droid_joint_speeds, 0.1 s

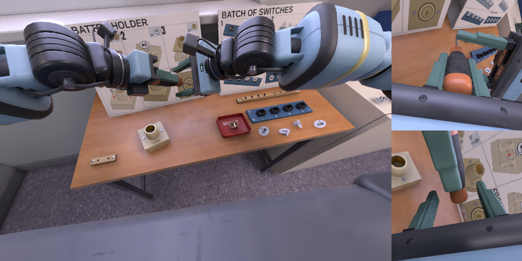R joints 129 39 -89 116 -110 42 -19, 553 -2 181, 43 68 -59, 79 3 61, 60. L joints 123 43 -80 120 -110 47 70, 541 23 197, 45 -69 -57, -42 -72 55, 29. Torso joints 271. Camera 224 -9 428, 54 -7 -84, -13 -99 0

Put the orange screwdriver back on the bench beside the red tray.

[0.11, -0.01, -0.13, -0.01, 0.02, -0.09, 0.04, 0.46, 0.01, 0.00, 0.01, 0.00, 0.01, 0.01, -0.01, 0.99, -0.005]
